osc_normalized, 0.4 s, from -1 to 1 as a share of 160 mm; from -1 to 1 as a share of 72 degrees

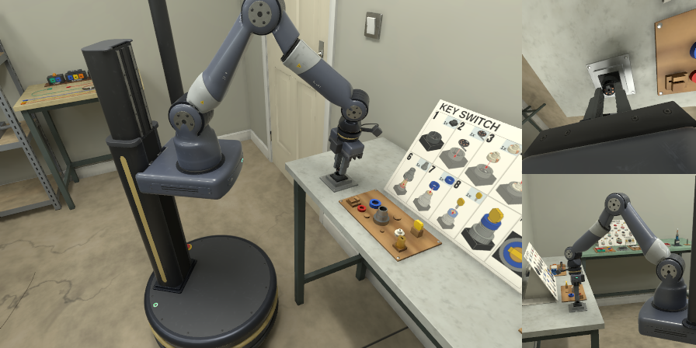R 516 38 858, -11 14 -98, 56 -81 -18, 22. Base. Camera 492 -856 1417, -21 81 -55, 97 22 -6

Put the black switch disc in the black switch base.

[0.006, -0.017, -0.003, 0.000, 0.000, 0.000, 0.71, 0.000, 0.000, 0.000]
